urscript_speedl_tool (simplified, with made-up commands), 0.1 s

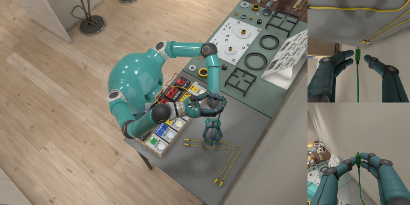R 150 806 425, 98 9 18, 19 -2 -98, 6, tips 0 -13 145, 12 10 147, -12 10 146. L 164 1348 446, -8 58 -81, 99 -4 -13, 25, tips 0 21 146, 12 -20 146, -12 -20 146. Base. Camera 1475, -12 87 48, 99 13 0

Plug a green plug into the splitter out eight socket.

right: speedl(in_tool([0.000, 0.000, 0.000, 0.00, 0.00, 0.00]), a=5)
right: rq_move(255)
right: set_thumb([0.000, 0.000, 0.000])
right: set_index([0.000, 0.000, 0.000])
right: set_middle([0.000, 0.000, 0.000])
left: speedl(in_tool([-0.008, -0.004, 0.017, 0.03, 0.00, 0.02]), a=5)
left: rq_move(220)
left: set_thumb([0.000, -0.026, -0.001])
left: set_index([0.000, 0.023, -0.001])
left: set_middle([0.000, 0.022, 0.000])
set_base([0.000, 0.000, 0.00])
